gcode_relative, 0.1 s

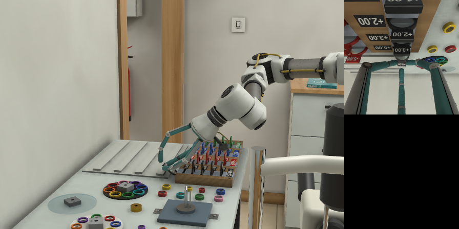R 644 9 46, 71 4 -70, 30 88 36, 21, tips 0 -18 200, 16 11 200, -12 7 198. Base. Camera 244 1353 542, 26 -93 -24, -96 -27 0

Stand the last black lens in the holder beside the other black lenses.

G91 G1 X-4.9 Y-0.3 Z3.9 A-0.1 B4.0 C0.0 S6.2
